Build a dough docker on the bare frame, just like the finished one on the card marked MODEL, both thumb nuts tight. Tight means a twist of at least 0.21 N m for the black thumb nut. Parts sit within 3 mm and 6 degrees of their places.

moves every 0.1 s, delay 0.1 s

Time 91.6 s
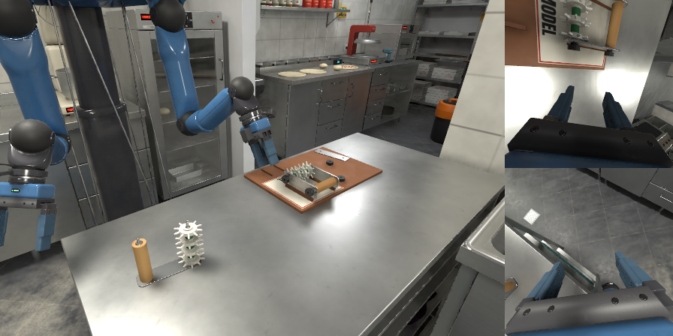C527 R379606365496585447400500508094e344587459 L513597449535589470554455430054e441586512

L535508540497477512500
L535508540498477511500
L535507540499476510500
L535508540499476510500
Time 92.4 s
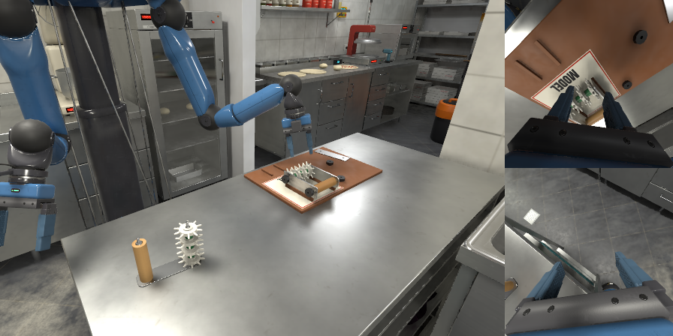C527 R379606365496585447400500508094e344587459 L543605485520597483597479491054e461580514

L535509539501475508500
L535509540501475508500
L535509540502476507500
L535509539503476506500
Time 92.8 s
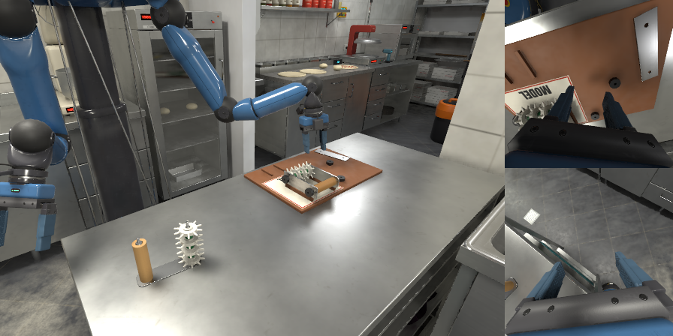C527 R379606365496585447400500508094e344587459 L559609503511599489596492529054e476573518

L535509538503475506500
L533510537503476506500
L531511534504478505500
L523510525504483503500
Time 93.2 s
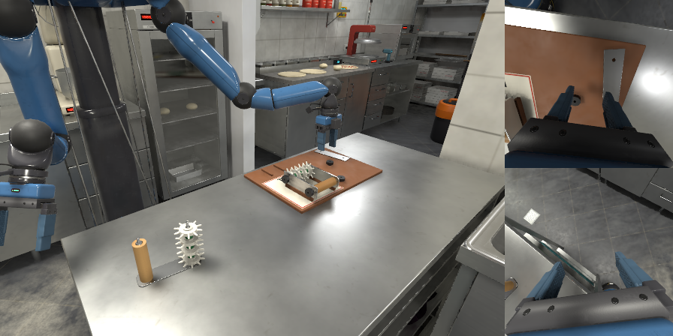C527 R379606365496585447400500508094e344587459 L572613519504600495581499558054e492560524

L514508515503489501500
L506505506501494500500
L502501501
hold
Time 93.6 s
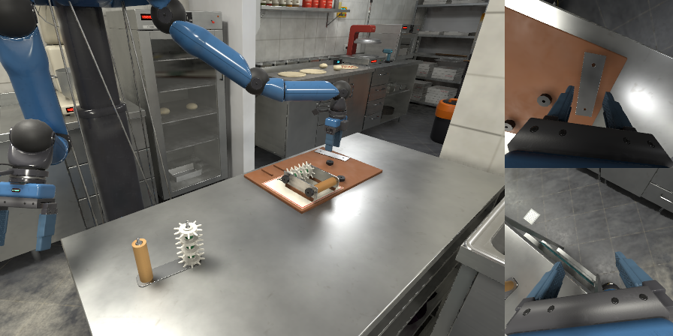C527 R379606365496585447400500508094e344587459 L580618529499600500565501576054e501550526

hold
L500508499
L500515499500501500500
L499516499
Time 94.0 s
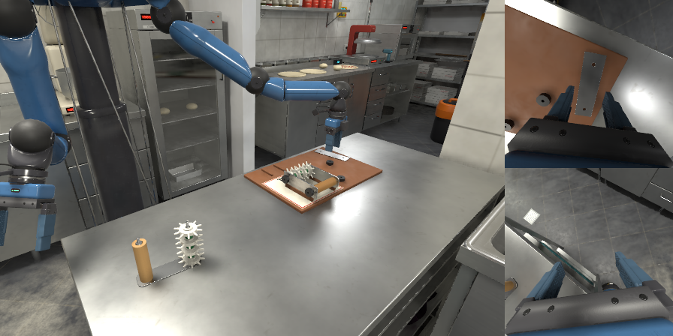C527 R379606365496585447400500508094e344587459 L581619529500600500565500576054e501549526

L500513499
L500507500
hold
hold
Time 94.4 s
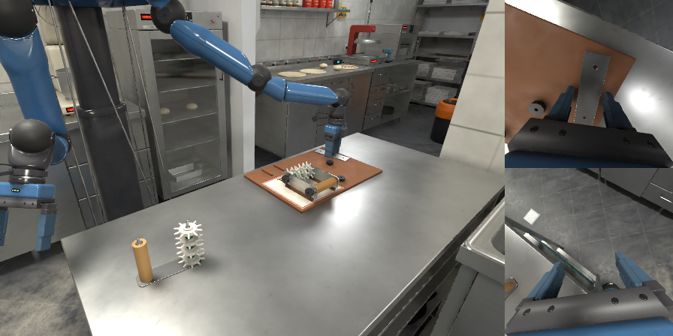C527 R379606365496585447400500508094e344587459 L580625529500600500566500575054e503547526

L500500500
hold
hold
L500499500500500500481
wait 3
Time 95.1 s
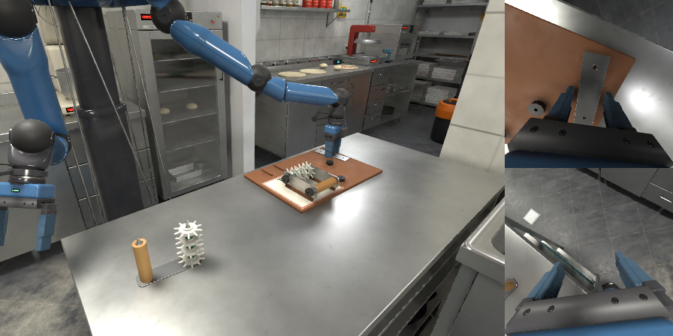C527 R379606365496585447400500508094e344587459 L580625529500600500566500575054e503547526

hold
hold
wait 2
L500499500500500500492
L499492499
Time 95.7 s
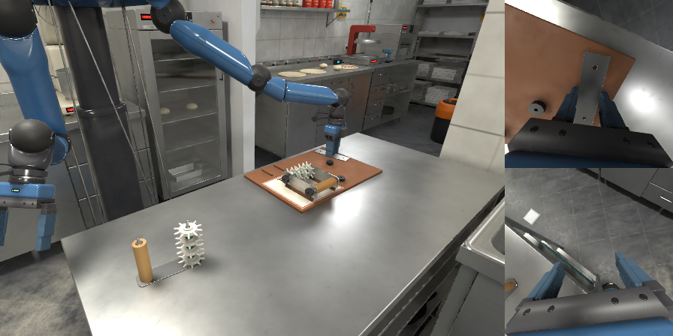C527 R379606365496585447400500508094e344587459 L580625529500600500566500575040e503547526

L498483497500501499500
L493478490500503497500
L486477484500506496500
L481478479501508495504
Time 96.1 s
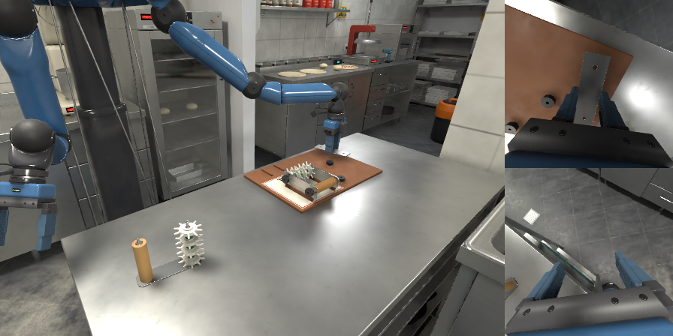C527 R379606365496585447400500508094e344587459 L578618526503600500568498573039e498553525

L476481472500511493500
L469484464500514491500
L466487460500515491500
L465488459500515491500
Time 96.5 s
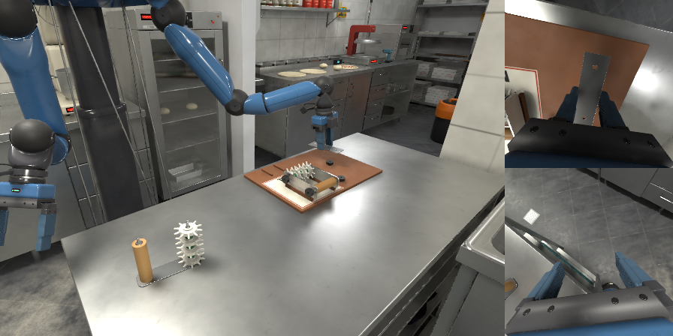C527 R379606365496585447400500508094e344587459 L569610514513599499578490562039e483568520

L465490459499515491500
L466492459499515492500
L466493458499515492500
L465493458499515493500
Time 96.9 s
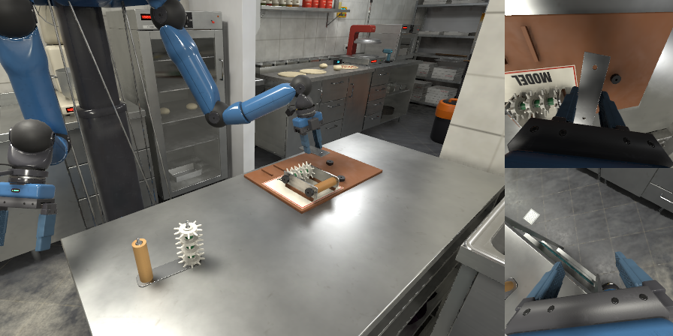C527 R379606365496585447400500508094e344587459 L552605494528596494589477540039e466578515

L464493457499515494500
L464494457498515495500
L464495458498515496500
L464495458499515496500
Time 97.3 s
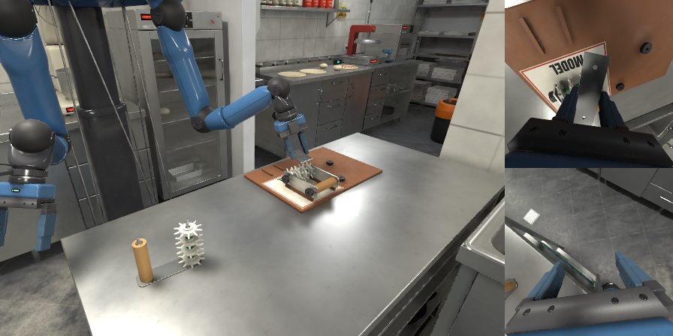C527 R379606365496585447400500508094e344587459 L537603474534593485593469520039e453583513

L463495458499515497500
L463495458499515499500
L463496458499516500500
L463496458500516500500
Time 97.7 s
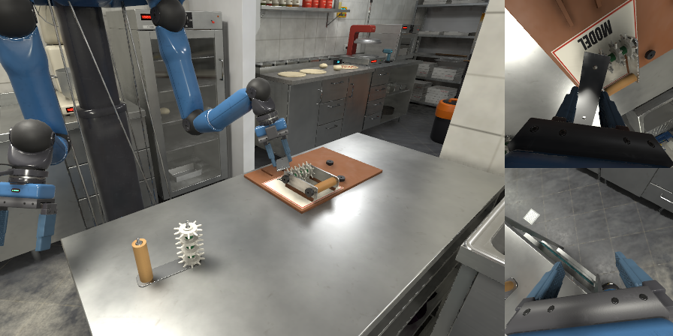C527 R379606365496585447400500508094e344587459 L521601455533592477594466499039e445585511

L462496458501515501500
L461496458502515502500
L461496459502515502500
L462497459503515502500
